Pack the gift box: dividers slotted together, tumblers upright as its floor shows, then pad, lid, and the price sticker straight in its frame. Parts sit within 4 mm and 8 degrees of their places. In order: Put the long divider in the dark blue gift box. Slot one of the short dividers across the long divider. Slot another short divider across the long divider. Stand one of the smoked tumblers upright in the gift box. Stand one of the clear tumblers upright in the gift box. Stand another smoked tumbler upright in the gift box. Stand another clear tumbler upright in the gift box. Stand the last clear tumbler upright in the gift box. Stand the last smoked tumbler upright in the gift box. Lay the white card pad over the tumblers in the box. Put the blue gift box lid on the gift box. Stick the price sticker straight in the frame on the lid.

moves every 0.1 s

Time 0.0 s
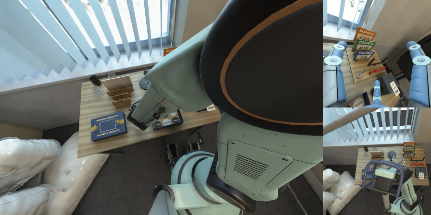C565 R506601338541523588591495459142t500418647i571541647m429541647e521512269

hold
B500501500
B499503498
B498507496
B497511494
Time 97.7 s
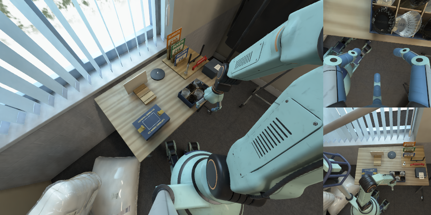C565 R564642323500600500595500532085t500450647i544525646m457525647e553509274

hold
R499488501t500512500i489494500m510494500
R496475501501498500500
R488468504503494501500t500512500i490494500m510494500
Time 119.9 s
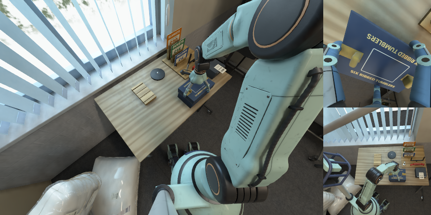C565 R551644353509600499576494565142t500415643i574542644m426542644e548520293

R499509500
R500506499t500506503i479494507
R502504500
R504502500500500501500
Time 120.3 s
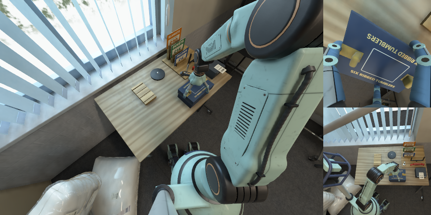C565 R551647353508600499576494565142t500414643i575542644m426542644e548521295

R504503499501500503500
R503505499501500505500
R501508499501500504500
R500510499i477493507
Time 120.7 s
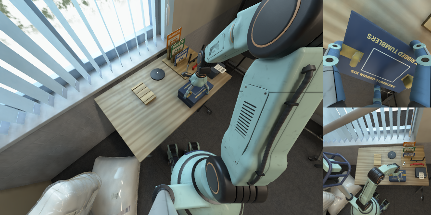C565 R552650353503600501576497565142t500415644i575543644m427543644e549521295

R499508500t501505502
R499507500t501505502
R500505500t501505502i477494507m520494506
R500503500t501505502
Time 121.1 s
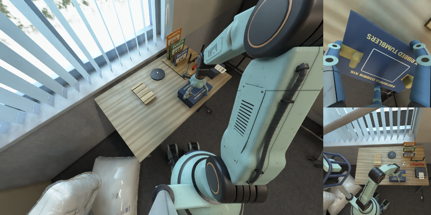C565 R552652353503600501576497565142t500414644i575543644m426543644e549523297

R500503500t501505502
Rt501505502
Rt501505502
Rt501505502i476494507
Rt501504501i483494506m515495505
Rt500501500i494498502m505498502
Rt500499499i501501499m499501499
Rt500497498i503502498m498502498
Rt500495497i504502497m497502497
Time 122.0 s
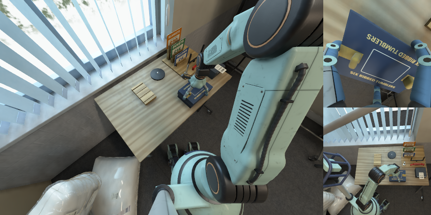C565 R552652353503600501576497565142t500412642i577544642m424544642e549523297

Rt500485490i513508490m487508490
Ri515509488m485509489
Rt500491494i508506493m491505493
Ri502502498m497501498
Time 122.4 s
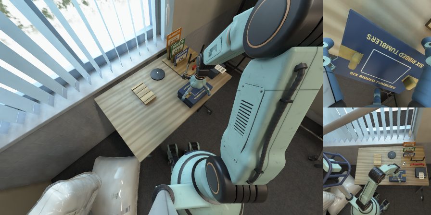C565 R552653353503600501576497565142t500399633i589551633m412551634e549523297

hold
R500498500
R500490500
R500481500
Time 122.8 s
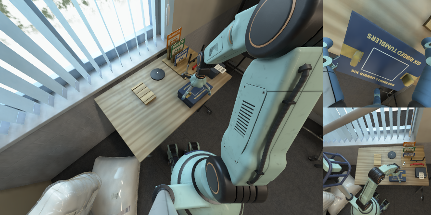C565 R552651353503600501576497565142t500398633i589551633m411551634e549522296

R500477500
R500476500
R500482500
R500489500
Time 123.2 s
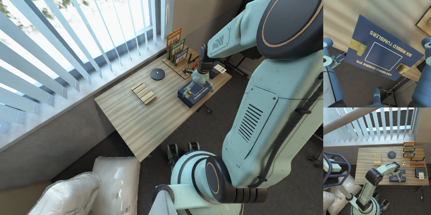C565 R552641353503600501576497565142t500398633i589551633m411551634e549518291

R500495501
hold
hold
R507494503500506502500t500506505i495497504m505497504
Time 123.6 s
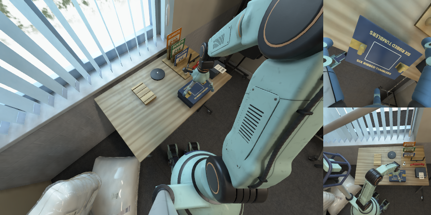C565 R552640353503600501577498564142t500398633i589551633m411551634e549517290

R516489508500513505500t500512509i489494508m510494508
R527490513500521509500t500512509i490494508
R535495517499527513500t500512508i489493509m512493509
R540496520499529515500t500510506i490494507m511494507
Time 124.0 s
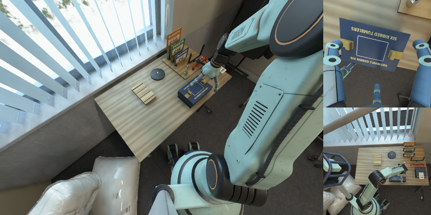C565 R563636358490599501591509540142t500411643i579546641m421545641e556519292

R539497519500528516500t500510504i489494505m511494505
R538497518501527517500t500508502i488494503m511494503
R539498518502526518500t500506501i491495501m510495501
R540499518503525518500t500504500i489494500m511494500
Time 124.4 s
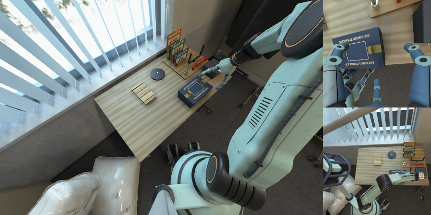C565 R581634367464592513593537497134t500423647i564537647m436537647e569525297

R540500518503524519500t500504500i490494500m510495500
R539500518505522519500t500509500i490494500m510494500
R539502518506521520500t500510500i490494500m510494500
R538503517508520520500t500509500i490494500m510494500
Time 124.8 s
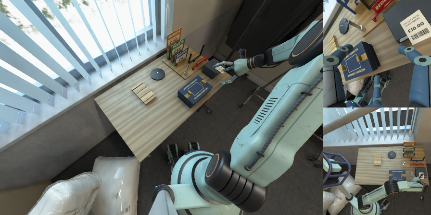C565 R598634376446577534572563472108t500433647i552530647m449530647e585535300

R539503518509520520500t500508500i490494500m510494500
R538503518510518519500t500508500i490494500m510494500
R538506517511517519500t500509500i490494500m510494500
R536512516511515518500t500509500i490494500m510494500
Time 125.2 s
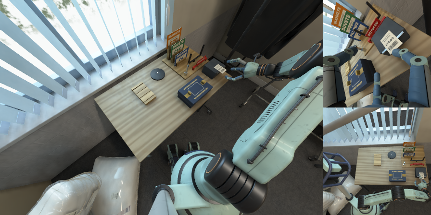C565 R612635383439556556546583468087t500441647i541524647m459524647e600548301

R531518515511513516500t500510500i490494500m510494500
R520524511507509512500t500510500i490494500m511494500
R510528505503505507500t500510500i490494500m510494500
R503523502501502503500t500512500i495497500m505497500
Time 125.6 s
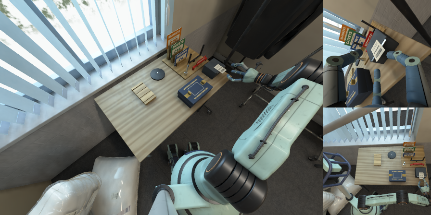C565 R622644388439538569526593472061t500454647i530517647m471517647e609564303

R500514501t500512500i495498500m504498500
R499507500t500513500i497499500
Rt500502499i496498499m504498499
Rt500505498i491494497m509495497
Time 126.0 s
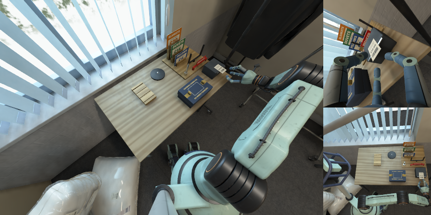C565 R623648388439537570525593472045t500467647i525515647m475515647e610568304

Rt500503499i498498499m502499499
Rt500509498i494496498m506496498
Rt500511497i491495496m509495496
Rt500499501i502501501m498501501
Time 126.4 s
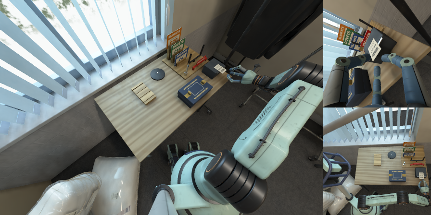C565 R623648388439537570525593472025t500476644i516509643m484509643e610568304

Rt500497502i507504503m493504503
R499501501501500501500t500499502i502501503m498501503
R494507505503500503500t500503501i499499502
R489513509505499505500t500504500m504498500
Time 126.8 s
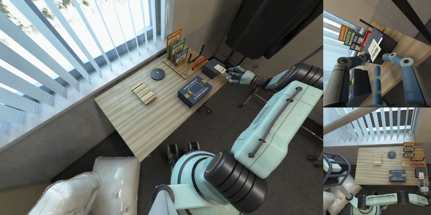C565 R621650390437533571522594475031t500474646i520511647m481511646e610570305

R487513513505499505500t500504500i496498500m504498500
R487508513504499503500t500505500i495498500m504498500
R488503511i495497500m504498500
R492501508t500504500i495497500m504498500
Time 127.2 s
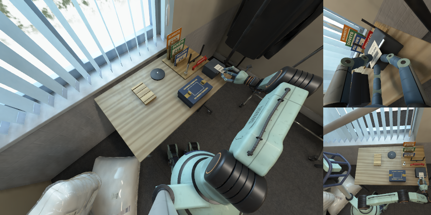C565 R615653395435528571519596480021t500479646i515509647m485509646e609577308

R496500505t500505500i495497500m504498500
Rt500505500i495497500m504497500
Rt500505500i495497500m504497500
Rt500505500i495497500m504497500
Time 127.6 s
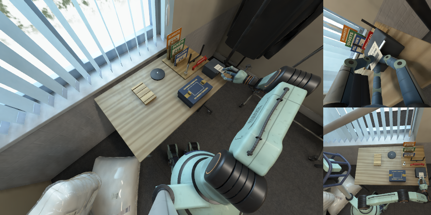C565 R615653396435528571519596480011t500485646i510506647m488507647e608577308

R500499500t500505500i495497499m504498500
R500498500t500505500i495497499m505498500
Rt500505500m505498500
Rt500499500m505497500
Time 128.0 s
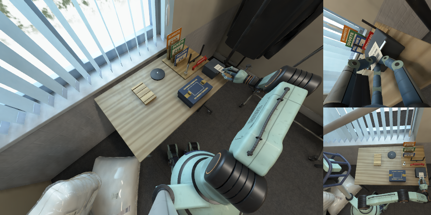C565 R615652396435528571519596480002t500489647i507504647m493504647e608576308

Rt500503498i495497497m504498497
Rt500506497i492495495m507496495
hold
Ri491496495
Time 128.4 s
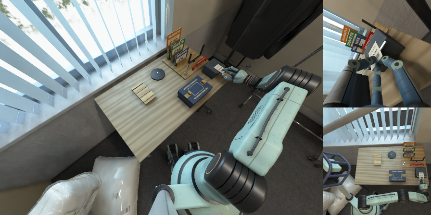C565 R615652396435528571519596480000t500490647i506503647m494503646e608576308

Rt500506497
hold
R500499499
R500492499497500498500
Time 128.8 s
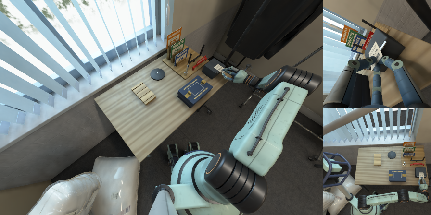C565 R615652396435528571519596479000t500490647i506503647m494503646e608576308

R500484499494500495500
R502474498491500492500
R503468497489500490500
R502465498488500489500
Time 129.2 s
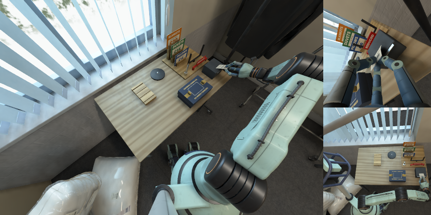C565 R616641395440545566530589466000t500490646i506503647m494503646e604562306

R501464498488499488500
R500464498494496488500
R497466497500492487500
R489473493501485483500
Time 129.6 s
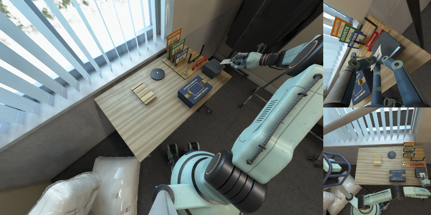C565 R615626393446561558551578464000t500490646i506503647m494503646e597547303

R482482490500479479500
R479490489500475476500
R479496489499471474500
R479498489498468474500
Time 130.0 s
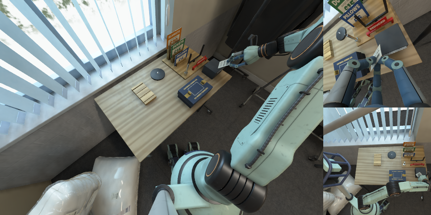C565 R607623388452578540581556487000t500490646i506503647m494503646e588538301

R479498489497467475500
R479499489497466476500
R479499488497466477500
R478499488496464477500
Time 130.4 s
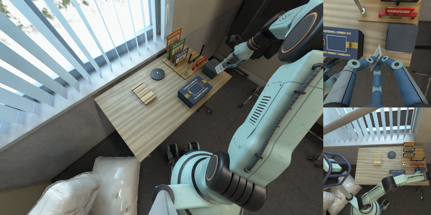C565 R598623383471594517592523531000t500490646i506503647m494503646e577532302

R478500488494463478500
R479500488493463479500
R478499488493462479500
R478500487492461480500
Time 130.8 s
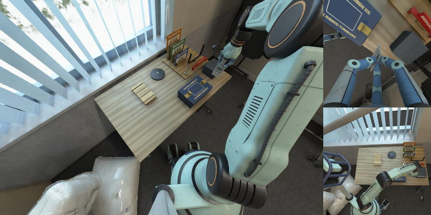C565 R588623376503600498559500581000t500490646i506503647m494503646e565528301

R478500487491461482500
R478500487489460482500
R479500487488460482500
R479500487488459482500
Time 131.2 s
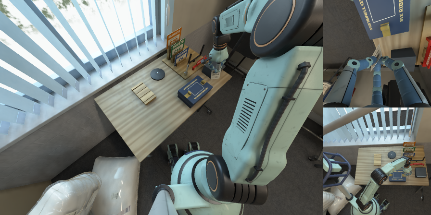C565 R581623371530595493510504599000t500490646i506503647m494503646e554524298

R478501487487459482500
R478501486485458482500
R479501486484459483500
R480500486484459483500
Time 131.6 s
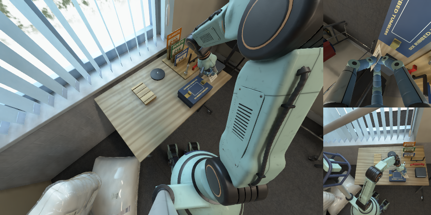C565 R571623365559580504449534579000t500490646i506503647m494503646e544521294

R480500486484458482500
R480501486483458482500
R480501486483458482500
R480500486483459481500
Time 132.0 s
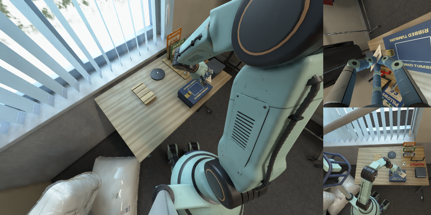C565 R562623359570566528429566524000t500490646i506503647m494503646e538517288

R481501485484460482500
R481503485485463483500
R482506486486468485500
R484512489488475488500
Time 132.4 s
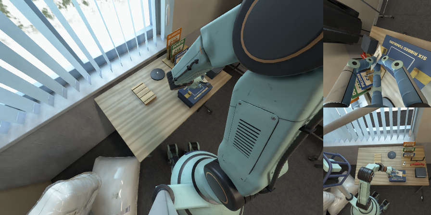C565 R555624354565558549445581478000t500490646i506503647m494503646e535514283

R488518492490484492500
R493523496494492496500
R497526498
R500525499
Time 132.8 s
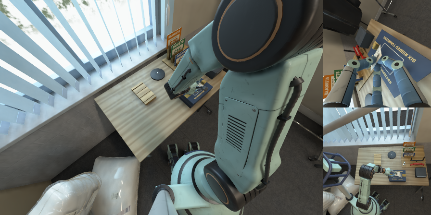C565 R551633352562558554457582462000t500490646i506503647m494503646e531519288

R500522500
R500517500
R500511500
R500505500
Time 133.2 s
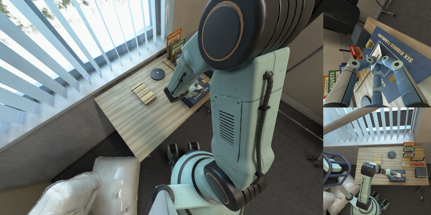C565 R551641352562558554457582462000t500490646i506503647m494503646e528524294

hold
hold
hold
hold
R500502500
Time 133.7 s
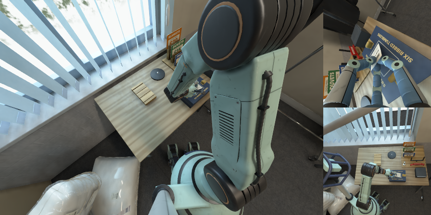C565 R551641352562558554456582462000t500490646i506503647m494503646e528524294

R499503499
R498504499
R498503499
R499502500
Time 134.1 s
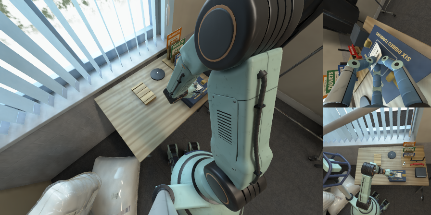C565 R550643351562558553456582462000t500490646i506503647m494503646e527525295

hold
hold
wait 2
Rt500498500i502501500m498501500
hold
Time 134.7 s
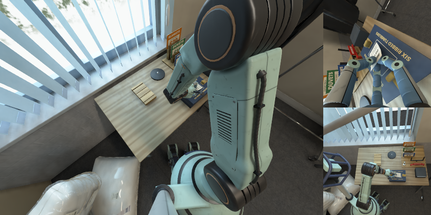C565 R550643351562558553456582462000t500490646i506503647m493504646e527525295

Rt500498500m498501500
Rt500497500i501502500
Ri501502500
Rt500497500i501502500
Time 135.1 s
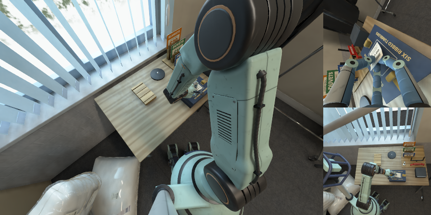C565 R550643351562558553456582462005t500487646i508504647m492505646e527525295

Rt500497500i502502500
Ri502501500
Rt500497500i501500500
Rt500497500i501498500
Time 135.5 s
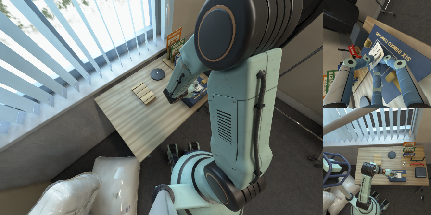C565 R550643351562558553456582462009t500483647i509506647m492505646e527525295

Ri499497500
Rt500497500
Rt500497500
Ri498500500
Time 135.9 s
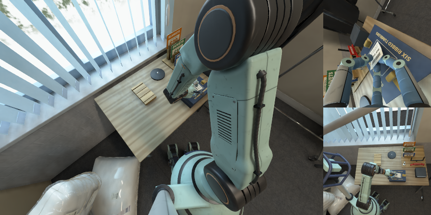C565 R550643351562558553456582462010t500480647i509503647m492505646e527525295

R500500500499499500500t500492500i498502500
R500500501495498502500i498503500
R500500502491498504500i499504500
R500500502488498506500i501503500
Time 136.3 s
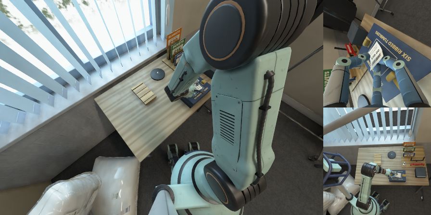C565 R550643352559563551455578456015t500472647i507506647m491505646e530523294

R500500502488498508500i503501500
R500501502489498510500i504498500
R501501501489499511500i505496500
R502500502489500511500i504494500
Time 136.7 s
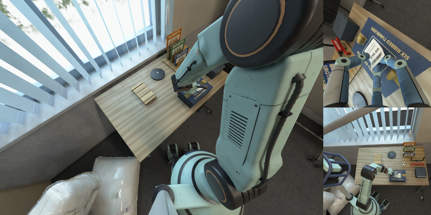C565 R550644352550576541448564444017t500472647i510506647m491505646e536519290

R502500502490501511500i501495500
R501500502490500512500i497497500
R501500501490500512500i493501500
R502500502490500512500i490505500
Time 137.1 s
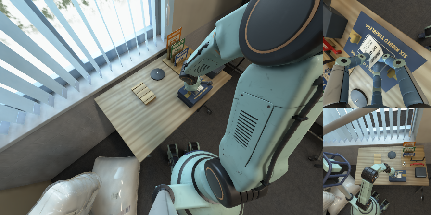C565 R550644353534590527437543435017t500472647i511501647m491505646e541517288

R502500502489500511500i489508499
R501499502489500511500i491508497
R501500501490500512500i501501499
R502500501490500512500i505497500
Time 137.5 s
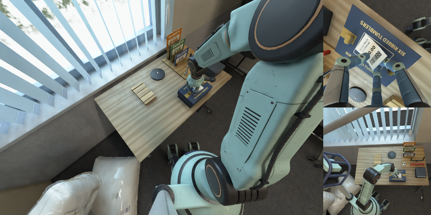C565 R551644353518598513432521430017t500472647i503510646m490505647e545517289

R502500501489500512500i505495500
R502500502489500512500i503497500
R502500502491500511500
R501501501493500508500
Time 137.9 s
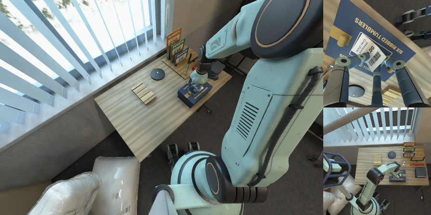C565 R551644353503600499430501428016t500472647i508505647m491505647e550520294

R501501500495500505500
R501500500498500503500
R500500500
hold
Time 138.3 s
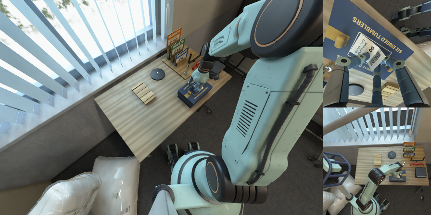C565 R552644353496600494430492429016t500472647i508505647m491505647e551522296

hold
hold
hold
hold
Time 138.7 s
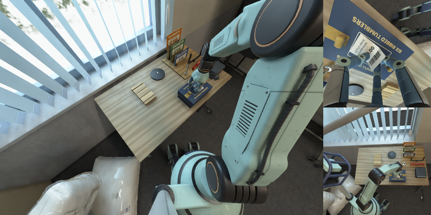C565 R551644353496600494430492429016t500472647i508505647m491505647e551522296

R499497500500499500500
R499494499500498500500
R498495499500496500500
R497498498499494500500
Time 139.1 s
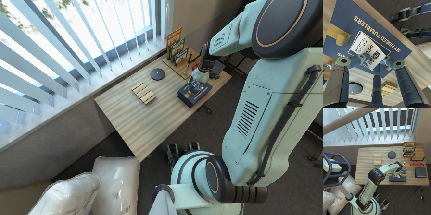C565 R551643353496600494433492426016t500472647i508505647m491505647e551521295

R497502499
R499504499500498500500
R500503499
R500501500
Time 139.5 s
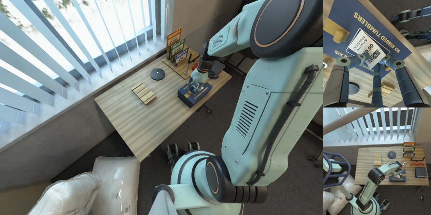C565 R550643353496600493436492424016t500472647i508505647m491505647e550521295

hold
hold
hold
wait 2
R500500500502501497500
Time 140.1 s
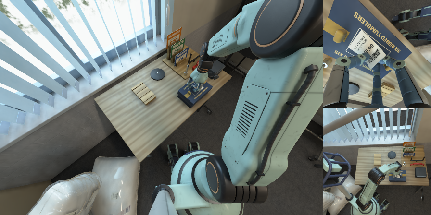C565 R550644353496600493436492424016t500472647i508505647m491505647e550521295

R500500499505503494500
R499500499508504492500
R499500499510504490500
R500500499511504489500
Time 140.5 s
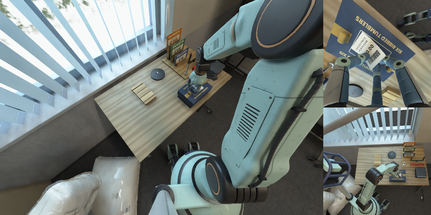C565 R550644353508600504432508427016t500472647i508505647m491505647e548518291

R500501500511505489500
R500501500511505488500
R500501500511505488500
R500500500511505489500
